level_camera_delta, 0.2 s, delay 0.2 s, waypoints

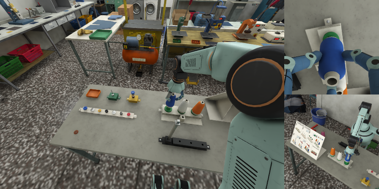R 191 518 422, 2 100 1, 75 -2 66, 39, tips 0 -27 146, 25 14 146, -24 14 146. Base. Camera 1483, 0 76 65, 100 0 0

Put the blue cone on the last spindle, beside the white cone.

R500538500499499501486t500509496i485494494m512493495 B500500500
